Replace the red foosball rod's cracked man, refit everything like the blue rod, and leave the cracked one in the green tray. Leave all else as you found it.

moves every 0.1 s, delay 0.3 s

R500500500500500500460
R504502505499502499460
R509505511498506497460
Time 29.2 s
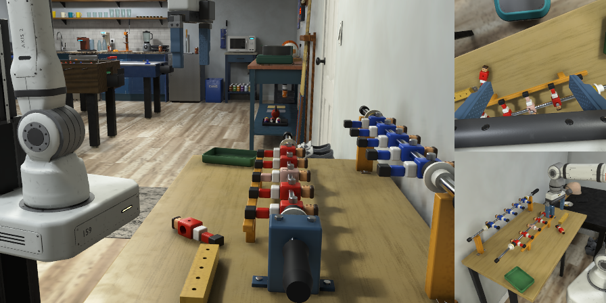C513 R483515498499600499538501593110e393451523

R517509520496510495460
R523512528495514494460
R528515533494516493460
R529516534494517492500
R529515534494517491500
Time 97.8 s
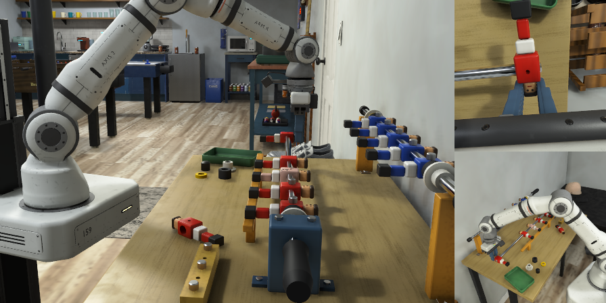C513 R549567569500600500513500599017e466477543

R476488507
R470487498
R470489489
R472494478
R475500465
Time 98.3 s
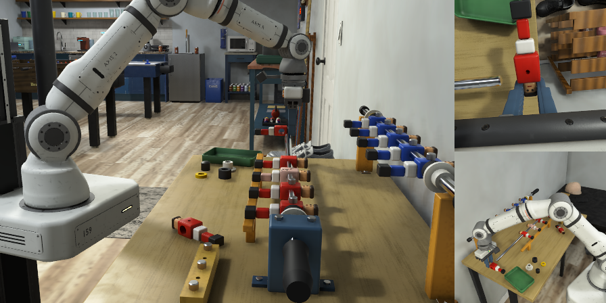C513 R541563579501600500513500599017e460473545

R474503456
R474505450
R473506448
R473506447
R473505448
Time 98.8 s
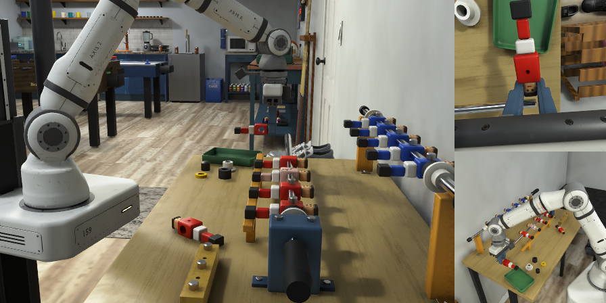C513 R528563565501600501513499599017e448463535

R473505448
R473506448
R473506448
R475507452
R479510460
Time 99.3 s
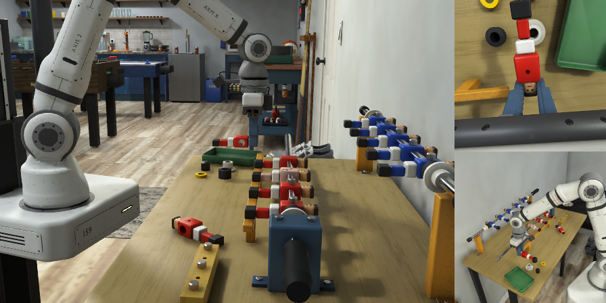C513 R514566539501600501513499599017e435456525

R485516470
R490522479
R494526487
R498527494
R499523498
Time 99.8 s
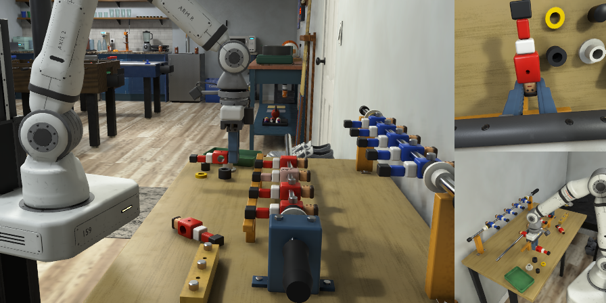C513 R503571519500600501513499599017e431455519

R500516500
R500508500
hold
hold
R500503501500500500517
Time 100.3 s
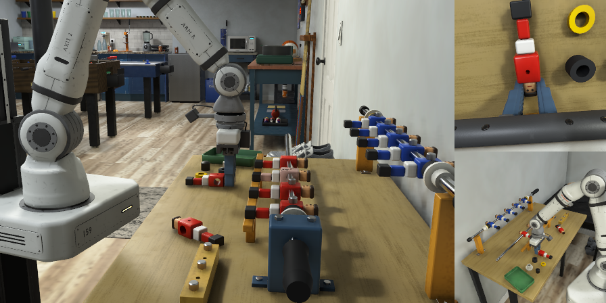C513 R502582516500600500512500599017e437457519

R500502501
R500501501
R500498500
R500488500
R501476499
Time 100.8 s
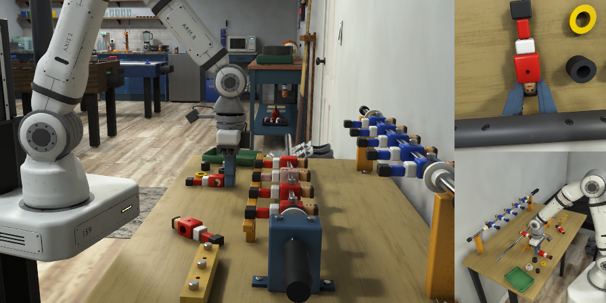C513 R502582516500600500512500599027e437457519

R506462498
R513453495
R522453491
R530460487
R540470482
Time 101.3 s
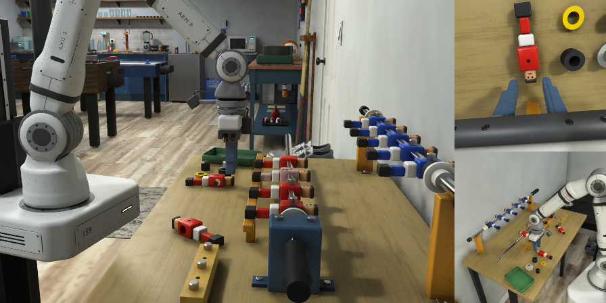C513 R504569515500600500513500599034e429454519

R547479479
R552488477
R551495478
R543503481
R533509486
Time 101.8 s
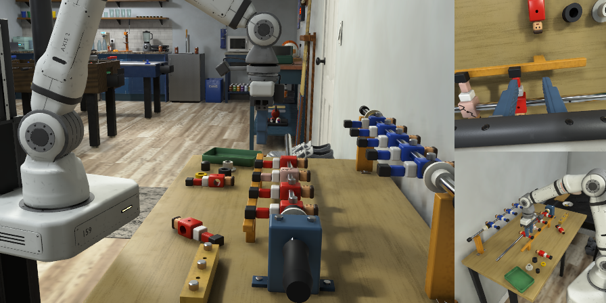C513 R524554506500600500513500599034e440458516

R521517491500500499500
R513523495
R506523497
R502518499
R500513500
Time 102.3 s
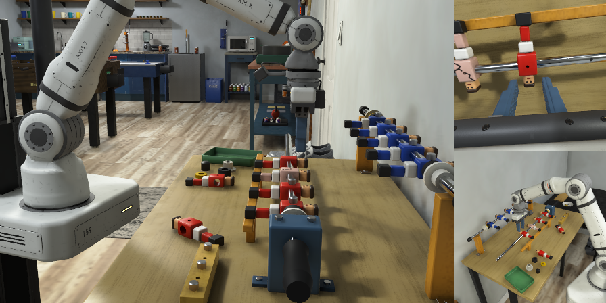C513 R540561499500600500513500599034e455466512

R499510500
R500506500
hold
hold
hold
